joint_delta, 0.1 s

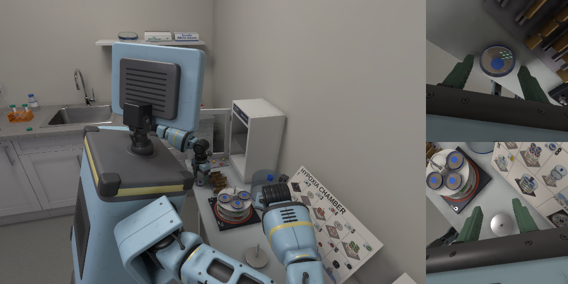R joints 124 72 -97 132 -94 59 23, 439 -228 233, 43 38 -82, 65 -76 -2, 50. L joints 94 56 -92 109 81 -80 -116, 429 279 30, -6 -3 -100, 17 -98 2, 74. Torso joints 466. Base. Camera -72 -628 850, 47 74 -49, 85 -53 2

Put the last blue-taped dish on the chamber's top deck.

L487497496495488512500500
